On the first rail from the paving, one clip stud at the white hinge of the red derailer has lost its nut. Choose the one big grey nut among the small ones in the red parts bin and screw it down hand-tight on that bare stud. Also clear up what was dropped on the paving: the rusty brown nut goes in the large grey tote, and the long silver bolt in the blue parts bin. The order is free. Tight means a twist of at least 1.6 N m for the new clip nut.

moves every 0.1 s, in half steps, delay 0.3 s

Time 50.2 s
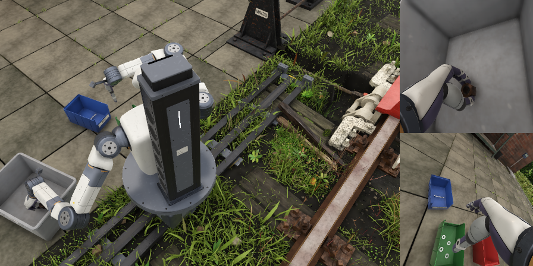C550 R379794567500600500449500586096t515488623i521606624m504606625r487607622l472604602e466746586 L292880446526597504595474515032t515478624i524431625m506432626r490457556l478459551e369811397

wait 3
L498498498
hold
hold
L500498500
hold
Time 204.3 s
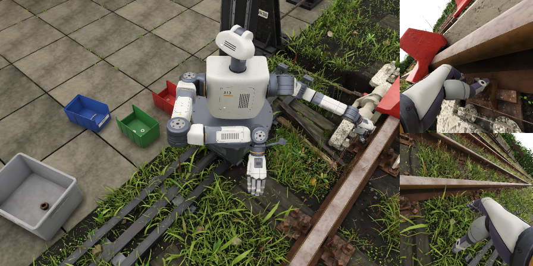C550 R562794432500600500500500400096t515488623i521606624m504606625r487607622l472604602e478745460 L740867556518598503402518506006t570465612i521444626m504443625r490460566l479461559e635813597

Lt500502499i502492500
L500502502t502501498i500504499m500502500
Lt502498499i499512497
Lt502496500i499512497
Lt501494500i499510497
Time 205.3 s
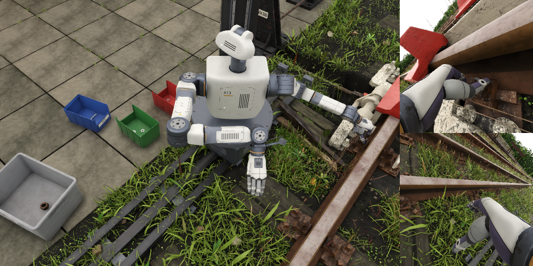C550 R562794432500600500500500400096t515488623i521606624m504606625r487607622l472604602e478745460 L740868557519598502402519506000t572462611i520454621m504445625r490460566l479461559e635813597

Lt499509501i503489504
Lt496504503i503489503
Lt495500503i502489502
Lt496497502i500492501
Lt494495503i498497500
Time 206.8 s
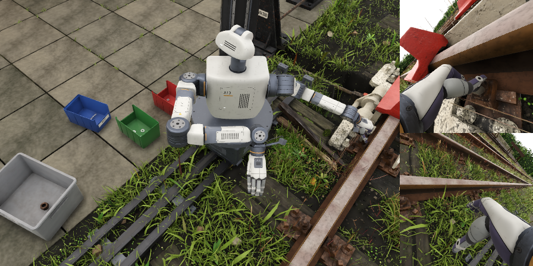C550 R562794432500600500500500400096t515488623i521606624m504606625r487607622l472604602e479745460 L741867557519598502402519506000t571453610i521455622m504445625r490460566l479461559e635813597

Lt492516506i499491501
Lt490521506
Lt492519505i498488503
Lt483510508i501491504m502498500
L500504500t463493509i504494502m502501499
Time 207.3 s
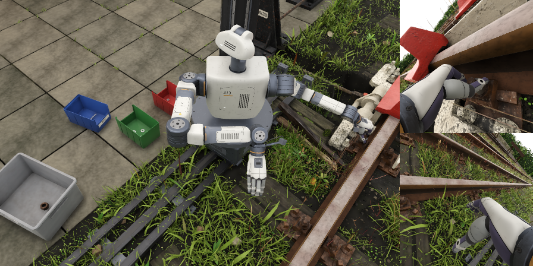C550 R562794432500600500500500400096t515488623i521606624m504606625r487607622l472604602e478745460 L740867556519598501402519506004t568467613i520451621m504445625r490460566l479461559e635813597

L498504500t459474502i503504499m501508496r500500498l500500498
Lt470457489i500514494m500515492r500500497l501500497
Lt481447478i497524489m499517489
Lt485449478i496526488m499511493r500500497l501499497
Lt482449478i497525489m500503498r500500497
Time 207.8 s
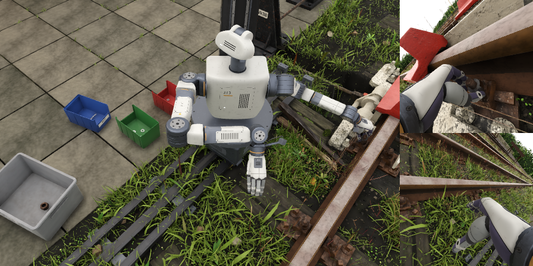C550 R562794432500600500500500400096t515488623i521606624m504606625r487607622l472604602e478745460 L740867555519598500402519506019t542479623i523437626m506453621r490460564l479461558e635813597

Lt482451480i497525490m500498502l500500498
Lt481454482i497523491m500497503r500500497l500500498
Lt483456483i502523491m500497502l500500498
L509502514502504498500t482460486i500521492m501496502r500499497l500499498
L510494508502516498500t481463488i499519493m500496502l500499498
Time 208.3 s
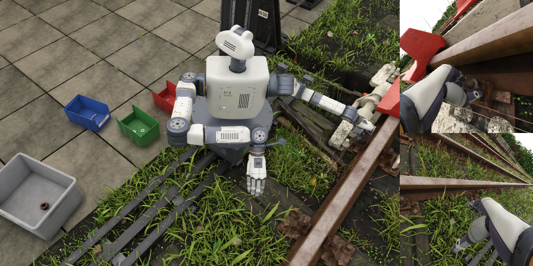C550 R562794432500600500500500400096t515488623i521606624m504606625r487607622l472604602e478745460 L739867554518598500402518507013t539477623i521435626m505461616r491460560l479460554e635813597

L514490503502526498500t480465490i499518494
L514490501500530498500m500498502r499499499l500499499
L514490501498530496500m500499501e521460519
L514490501498532496500t481463489r499499499e519464515
L514490499498534496500e525460513
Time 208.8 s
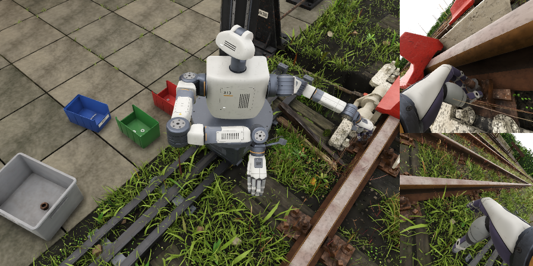C550 R562794432500600500500500400096t515488623i521606624m504606625r487607622l472604602e478745460 L740867554518598497404518521016t540478624i522436626m505457619r490459557l478459551e638806601

L514490499500534494500t481461488i500518493m500501499r500499499e531452513
L514488499500528494500t480460487i500519493e526458509
Lm500502499
Lt476460487
hold
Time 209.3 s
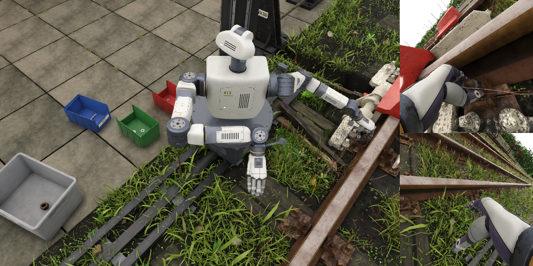C550 R562794432500600500500500400096t515488623i521606624m504606625r487607622l472604602e478745460 L741867553518598491412520544015t544477623i521437626m505457619r490458556l478458551e642798604

hold
L512486494498516496500e514488497
L514486489498526496500e516498491
L513486485498532494500t474461487m500499500e507518482
L509486482498532494500e501536474
L507486484498524496500e499530478
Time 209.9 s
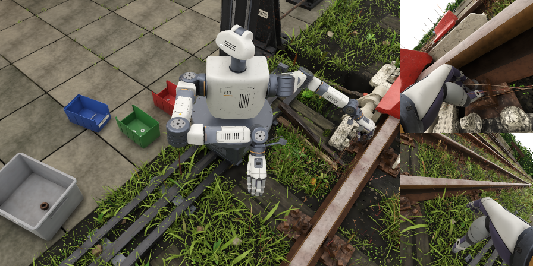C550 R562794432500600500500500400096t515488623i521606624m504606625r487607622l472604602e478745460 L742867553517598489416520550014t544477622i521437626m505458618r490457556l478458551e644797604

Lt471460487e503516486
L507486486t471458486i501519493m500501500
Lt470458486
Lt470458485
L508488488498512498500t469458486i502519493
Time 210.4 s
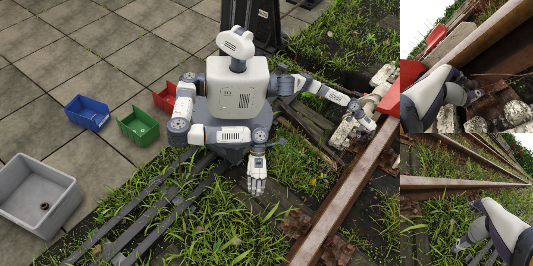C550 R563794432500600500500500400096t515488623i521606624m504606625r487607622l472604602e479745460 L742867552517598486424522561014t546477622i519437626m505458618r490457556l478458551e643802601

L506490492498520498500
L504492492498528498500t467459486
L498496492498532498500
L496496490498528498500t463461487i502519493m500499500
L496496490498520500500t473464490i502521493m500501501
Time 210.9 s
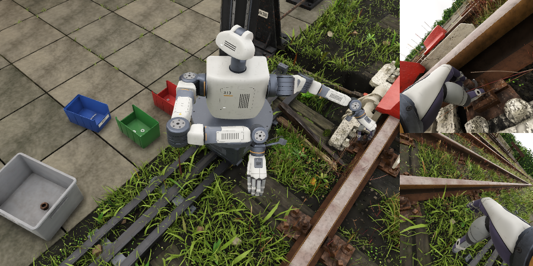C550 R562794432500600500500500400096t515488623i521606624m504606625r487607622l472604602e478745460 L742867552516598485429522567012t548475621i519437626m505459618r490457556l478458551e643804599

Li502521493
Lt472467491m500498501
Lt471469492i502521493m500499500
L496496488t471472494i503520494m500498501
L491500486500512500500
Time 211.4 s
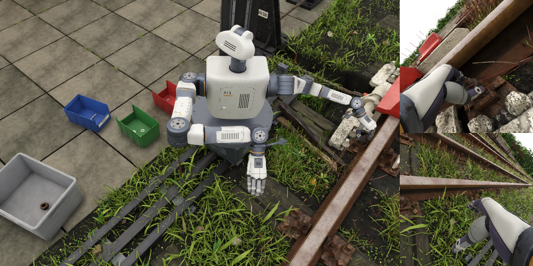C550 R562794432500600500500500400096t515488623i521606624m504606625r487607622l472604602e479745460 L742867553516597483435524572008t550471620i518435626m505459619r490457556l478458551e644806597

L487504485500516502500t471473494
L483508481500518502500t471473495m500496501
L479510479500520502500t471475495i504520494
L475514479500520502500
L475514479500522504500
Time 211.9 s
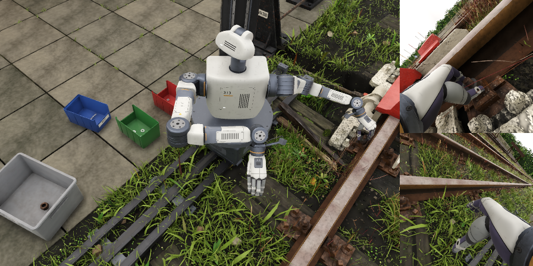C550 R562794432500600500500500400096t515488623i521606624m504606625r487607622l472604602e479745460 L742867553516597482437524574008t549469620i517433627m505457619r490457556l478458551e644806597

L477514479t473476494i499527492m501502501
Lt473475494i498528492
Li498528492
Lt472475494m500501500
Lt471477495i497525493m500499501
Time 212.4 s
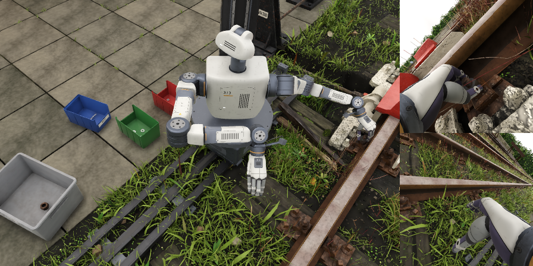C550 R562794432500600500500500400096t515488623i521606624m504606625r487607622l472604602e479745460 L741867553516597482443524579009t548467620i524428628m505457619r490457556l478458551e645807596

L479512483496502506500t470480497i497523494m500497502
L491504486496492506500t471482498i498522494
L502496490498480504500t471482498
L510490494498474500500
L516484497498468498500t471480497
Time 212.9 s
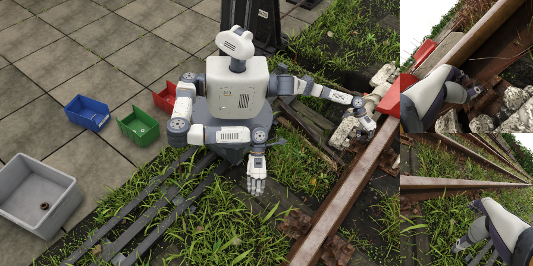C550 R562794432500600500500500400096t515488623i521606624m504606625r487607622l472604602e478745460 L741867552515597482440523577010t548469621i524429628m505458619r490457556l478458551e645806596

L520482501498466496500i497519495m501496502e493490514
L522480507498464494500e488500508
L520482511498462494500t474470494i496518494m500498501e482512503
L517486515500462494500t475465493i496518494e480520497
L515488519502464496500t476461491i495518494m500502499e478528491
